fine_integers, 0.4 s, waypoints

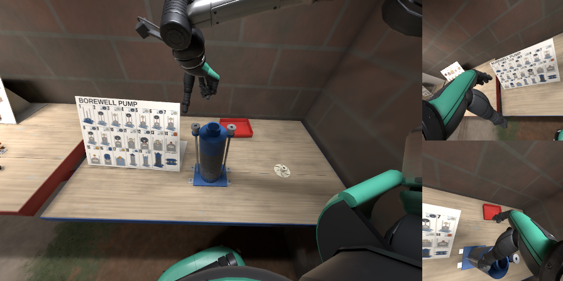R 511 -128 1073, -1 11 -99, 66 -74 -8, 96, tips 15 -12 123, 23 106 124, 6 106 125, -10 40 66, -21 38 60. L 426 247 1210, 0 0 -100, -100 0 0, 96, tips 15 12 123, 21 -106 124, 4 -106 125, -13 -107 122, -28 -104 102. Base. Head -20 40. Camera 129 -29 1307, 64 -26 -72, -34 -94 4
51129,-12835,107252,-28425,-10778,-502,9600,1510,-1227,12300,2330,10556,12428,594,10632,12533,-978,4028,6606,-2127,3847,6005,42575,24693,121000,-22197,22174,-10,9600,1506,1202,12308,2108,-10567,12423,399,-10621,12530,-1252,-10690,12154,-2812,-10439,10221,0,0,0,-3494,6993

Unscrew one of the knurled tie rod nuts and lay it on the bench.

48785,-16136,109194,-29762,-2485,-1342,9600,1492,-1200,12307,2311,10564,12424,595,10632,12533,-980,4033,6586,-2091,3853,6050,42562,24693,121012,-22196,22174,-12,9600,1506,1202,12308,2108,-10567,12423,399,-10621,12530,-1252,-10690,12154,-2812,-10439,10221,13,2,3,-3492,6991
